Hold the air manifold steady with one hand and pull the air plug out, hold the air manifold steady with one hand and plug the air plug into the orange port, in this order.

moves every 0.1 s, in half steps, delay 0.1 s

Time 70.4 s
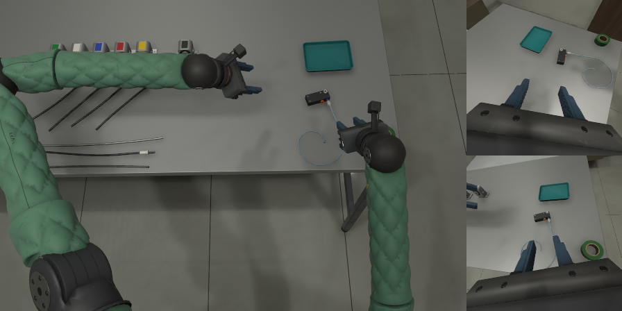C566 R560776400481570569597500526035e570795250 L504775431563571531531514406059e344724407

R496552562490500497500 L591556493484506492500e615408543
R496552560493500497500 L586552497486506495500e623410537
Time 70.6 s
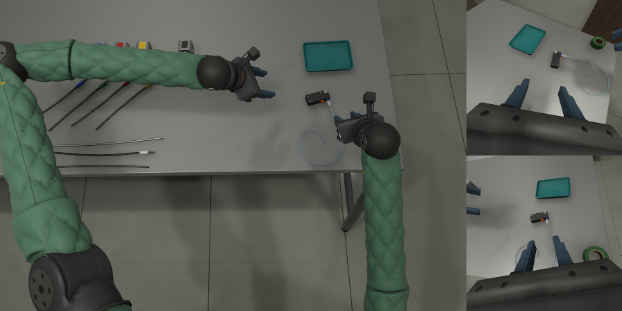C566 R559782408482573566596500526035e567794255 L515782431566571525529507404059e355714412

R497552557493500497500 L580550498489504495500e623420530
R494546549 L572548500492502496500e619442525
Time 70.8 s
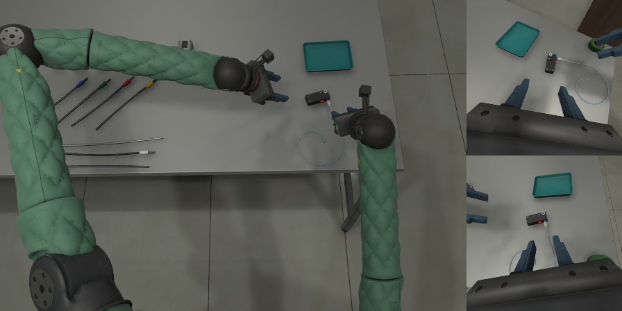C566 R559789414482575564596500527035e564792261 L524789431567571521527502404059e368706415

R492538540499500498500 L560542501e612456518
R494530529 L543534501e593468512
